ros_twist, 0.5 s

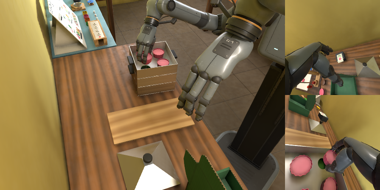R 336 -516 192, 14 0 -99, 92 36 13, 49, tips 17 14 124, 27 80 125, 6 79 125, -13 42 57. L 601 -79 471, 0 0 -100, -100 0 0, 96, tips 17 13 122, 29 -106 123, 6 -107 125, -18 -107 121. Base. Camera 948 88 840, -48 -49 -72, -72 70 0

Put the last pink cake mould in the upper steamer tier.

right_twist: {linear: {x: 0.001, y: 0.002, z: -0.085}, angular: {x: 0.01, y: 0.02, z: 0.00}}
right_gripper: {position: 0.034}
right_thumb: {thumb_x: 0.000, thumb_y: 0.000, thumb_z: 0.000}
right_index: {index_x: 0.000, index_y: 0.000, index_z: 0.000}
right_middle: {middle_x: 0.000, middle_y: 0.000, middle_z: 0.000}
right_ring: {ring_x: 0.000, ring_y: 0.000, ring_z: 0.000}
left_twist: {linear: {x: 0.000, y: 0.000, z: 0.000}, angular: {x: 0.00, y: 0.00, z: 0.00}}
left_gripper: {position: 0.096}
left_thumb: {thumb_x: 0.000, thumb_y: 0.000, thumb_z: 0.000}
left_index: {index_x: 0.000, index_y: 0.000, index_z: 0.000}
left_middle: {middle_x: 0.000, middle_y: 0.000, middle_z: 0.000}
left_ring: {ring_x: 0.000, ring_y: 0.000, ring_z: 0.000}
cmd_vel: {linear: {x: 0.000, y: 0.000}, angular: {z: 0.000}}
